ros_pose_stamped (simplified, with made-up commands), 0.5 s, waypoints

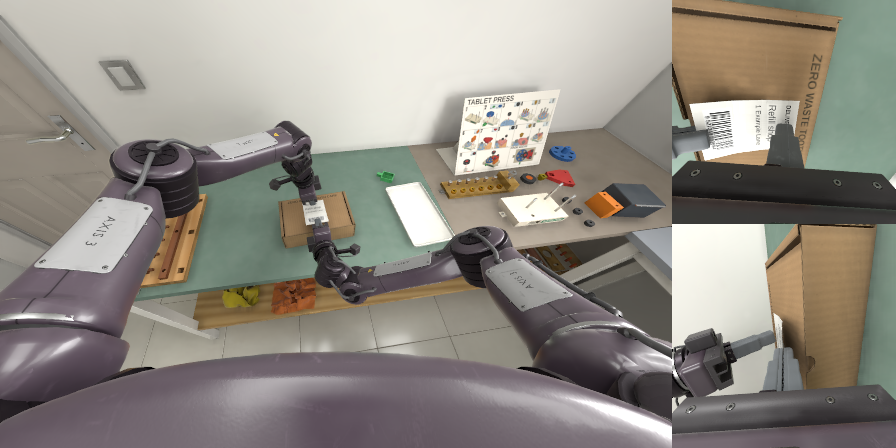R 560 58 93, 93 20 -29, -29 -6 -96, 0. L 652 83 97, 16 -11 -98, 97 21 14, 0. Base. Head 0 54. Camera 130 0 694, 58 0 -82, 0 -100 0
right_pose: {position: {x: 0.5600, y: 0.0583, z: 0.0932}, orientation: {x: -0.626, y: 0.504, z: -0.372, w: 0.463}}
right_gripper: {position: 0.0001}
left_pose: {position: {x: 0.6519, y: 0.0830, z: 0.0965}, orientation: {x: 0.628, y: 0.772, z: 0.009, w: 0.097}}
left_gripper: {position: 0.0000}
base: {forward: 0.0000, left: 0.0000, turn_left: 0.000}
head: {pan: 0.000, tilt: 0.948}

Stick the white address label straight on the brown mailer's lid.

right_pose: {position: {x: 0.5595, y: 0.0584, z: 0.0924}, orientation: {x: -0.627, y: 0.504, z: -0.372, w: 0.462}}
right_gripper: {position: 0.0161}
left_pose: {position: {x: 0.6530, y: 0.0805, z: 0.0829}, orientation: {x: 0.627, y: 0.772, z: 0.011, w: 0.101}}
base: {forward: -0.0001, left: 0.0004, turn_left: 0.000}
head: {pan: 0.010, tilt: 0.947}
